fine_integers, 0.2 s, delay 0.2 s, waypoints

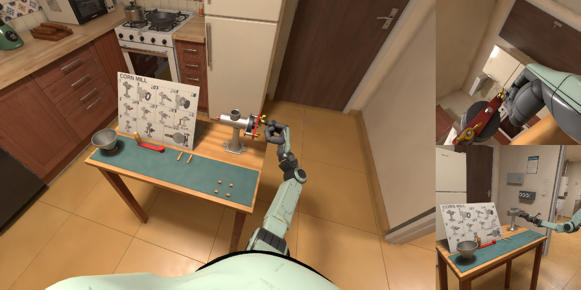R 752 207 146, 7 98 19, 96 -11 24, 0, tips 27 53 97, 23 59 150, 8 53 89, -14 49 80. Base. Head 31 49. Camera 97 41 739, 56 34 -75, 52 -85 0
75186,20651,14566,-10085,-12131,-15422,0,2730,5316,9655,2280,5938,14954,769,5280,8930,-1369,4854,7956,0,0,0,5490,8513

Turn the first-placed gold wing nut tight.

74513,20523,16867,-10064,-12115,-15382,0,2730,5259,9622,2291,5735,14923,771,5279,8920,-1371,4855,7946,-3,-1,-11,5467,8517
